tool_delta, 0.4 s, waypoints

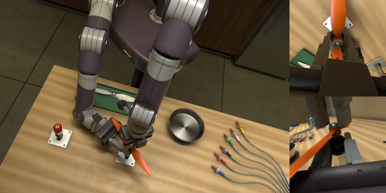R 104 859 313, 79 -12 -61, -61 0 -79, 28. L 105 814 313, 0 100 0, -91 0 -40, 32. Base. Camera 1795, 15 84 52, 98 -18 0

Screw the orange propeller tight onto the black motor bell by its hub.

R500500500500500501490 L500500512499500472500 B500500500
